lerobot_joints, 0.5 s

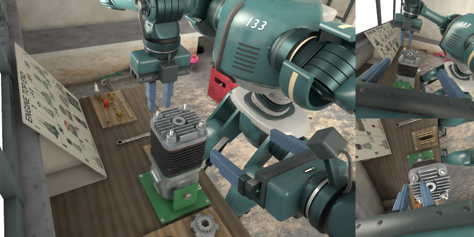R joints 101 1 -80 92 101 -100 2, 362 77 1018, 1 -1 -100, -100 0 -1, 25. L joints 133 104 -123 111 -22 84 -76, 311 304 1072, 1 -97 -26, -100 -1 0, 110. Torso joints 338. Base. Camera 563 511 1366, -39 -67 -63, -89 45 6
{"right_j1.pos": 100.7, "right_j2.pos": 1.5, "right_j3.pos": -80.3, "right_j4.pos": 92.2, "right_j5.pos": 100.7, "right_j6.pos": -99.8, "right_j7.pos": 2.4, "right_grip.pos": 23, "left_j1.pos": 133.3, "left_j2.pos": 103.6, "left_j3.pos": -123.3, "left_j4.pos": 110.8, "left_j5.pos": -22.3, "left_j6.pos": 83.8, "left_j7.pos": -76.1, "left_grip.pos": 100, "t1.pos": 337.8, "forward.pos": 0.0, "left.pos": 0.0, "turn_left.pos": 0.0}

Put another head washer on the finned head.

{"right_j1.pos": 94.3, "right_j2.pos": 23.2, "right_j3.pos": -82.2, "right_j4.pos": 113.7, "right_j5.pos": 97.3, "right_j6.pos": -97.7, "right_j7.pos": 1.1, "right_grip.pos": 23, "left_j1.pos": 133.3, "left_j2.pos": 103.6, "left_j3.pos": -123.3, "left_j4.pos": 110.8, "left_j5.pos": -22.4, "left_j6.pos": 83.8, "left_j7.pos": -76.1, "left_grip.pos": 100, "t1.pos": 338.5, "forward.pos": 0.0, "left.pos": 0.1, "turn_left.pos": 0.0}
